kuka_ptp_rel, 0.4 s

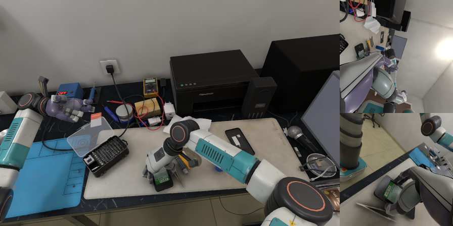R joints 68 56 -72 100 107 -70 -68, 468 -179 18, -1 -2 -100, -22 97 -1, 63, tips 16 7 122, 24 85 123, 6 85 123, -8 28 64, -17 31 56. L joints 67 13 -26 50 133 -101 73, 585 33 315, -59 -49 64, -10 83 54, 66, tips 15 -7 122, 24 -87 123, 6 -88 123, -9 -31 78, -18 -32 70. Torso joints 296. Camera 155 -217 687, 68 -3 -74, -11 -99 -5

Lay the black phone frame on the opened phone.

R: GRIP(67.4)
R: SET_thumb({thumb_x 0.0, thumb_y -5.2, thumb_z 0.2})
R: SET_index({index_x 0.4, index_y 4.5, index_z -0.1})
R: SET_middle({middle_x 0.0, middle_y 3.9, middle_z 0.0})
R: SET_ring({ring_x -0.4, ring_y 0.0, ring_z 0.0})
R: SET_little({little_x -0.9, little_y -0.2, little_z -0.7})
L: GRIP(66.4)
